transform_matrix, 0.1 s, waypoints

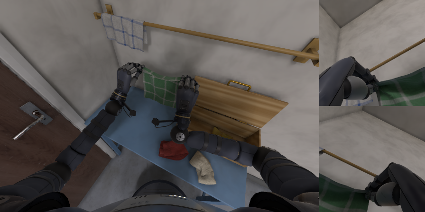R 514 -101 396, 98 -20 5, -5 2 100, 0, tips 14 40 126, 20 52 126, 3 51 126, -12 47 121, -28 49 109. L 596 84 394, 81 -59 6, 5 -3 -100, 0, tips 16 -44 125, 22 -54 127, 4 -47 126, -13 -47 122, -28 -49 109. Base. Head 0 52. Camera 125 0 719, 61 0 -79, 0 -100 0
right matrix: 0.204 -0.050 0.978 0.514 0.979 0.022 -0.203 -0.101 -0.011 0.999 0.053 0.396; gripper: 0.000; thumb: 0.014 0.040 0.126; index: 0.020 0.052 0.126; middle: 0.003 0.051 0.126; ring: -0.012 0.047 0.121; little: -0.028 0.049 0.109
left matrix: -0.591 0.048 0.805 0.596 -0.807 -0.029 -0.590 0.084 -0.005 -0.998 0.056 0.394; gripper: 0.000; thumb: 0.016 -0.044 0.125; index: 0.022 -0.054 0.127; middle: 0.004 -0.047 0.126; ring: -0.013 -0.047 0.122; little: -0.028 -0.049 0.109
base: 0.000 0.000 0.000
head: 0.000 0.909

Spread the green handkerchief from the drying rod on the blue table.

right matrix: 0.195 0.029 0.980 0.521 0.981 -0.013 -0.195 -0.096 0.007 1.000 -0.031 0.391; thumb: 0.017 0.060 0.119; index: 0.020 0.040 0.122; middle: 0.004 0.046 0.123
left matrix: -0.577 -0.030 0.817 0.601 -0.817 0.006 -0.577 0.091 0.013 -1.000 -0.028 0.390; thumb: 0.017 -0.059 0.119; index: 0.020 -0.042 0.122; middle: 0.005 -0.043 0.124; ring: -0.013 -0.048 0.121
base: 0.000 0.000 0.001
